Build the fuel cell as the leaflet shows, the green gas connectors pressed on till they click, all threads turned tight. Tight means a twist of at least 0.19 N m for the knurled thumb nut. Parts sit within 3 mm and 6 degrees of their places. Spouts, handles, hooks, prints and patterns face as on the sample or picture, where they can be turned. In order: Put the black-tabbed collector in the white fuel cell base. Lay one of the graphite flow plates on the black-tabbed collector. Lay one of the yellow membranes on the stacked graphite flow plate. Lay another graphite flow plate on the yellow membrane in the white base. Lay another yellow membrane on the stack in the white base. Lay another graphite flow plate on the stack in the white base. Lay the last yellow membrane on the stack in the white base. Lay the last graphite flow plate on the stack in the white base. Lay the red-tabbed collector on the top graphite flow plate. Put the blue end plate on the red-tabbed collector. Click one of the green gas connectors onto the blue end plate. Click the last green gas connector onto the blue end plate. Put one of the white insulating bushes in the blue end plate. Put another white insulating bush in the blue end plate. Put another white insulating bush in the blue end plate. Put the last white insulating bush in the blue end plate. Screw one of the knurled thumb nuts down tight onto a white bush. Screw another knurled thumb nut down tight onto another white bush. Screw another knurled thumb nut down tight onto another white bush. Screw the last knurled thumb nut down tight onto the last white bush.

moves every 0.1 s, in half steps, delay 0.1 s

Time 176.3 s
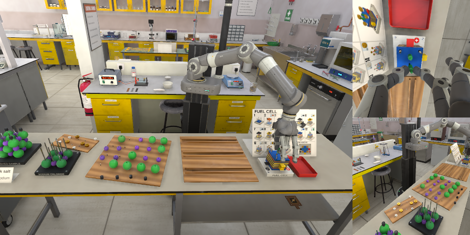C529 R642656457500600491504491401007t500483675i530594676m500513678r470594676e609552550

R499510502
R499512502
R499512502
R500510500
hold
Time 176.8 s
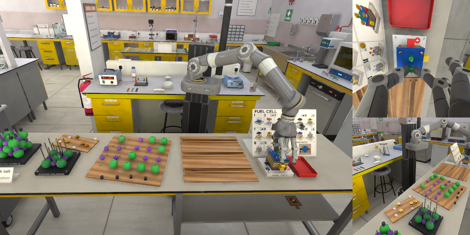C529 R642658457500600491504491401007t500483675i530594676m500513678r470594676e610553550

hold
R499504502
hold
R500504500t500511495i500503499m500482492r500503499
R500508500t500520491i500505498m500468483r500505498
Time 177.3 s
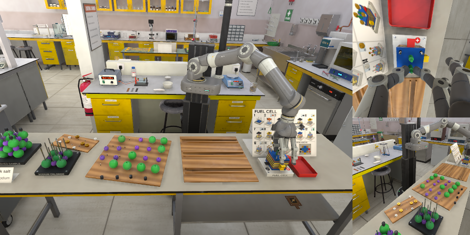C529 R642659457500600491504491401007t500483675i530594676m500514678r470594676e610554550

R499514502t500528485i500504498m500457473r500504499
R499518502i500500499m500457472r500501500
R499520502t500528485i500498501m500456472r500498501
R500522500i500498501r500497501
R502520501i500498501r500497501
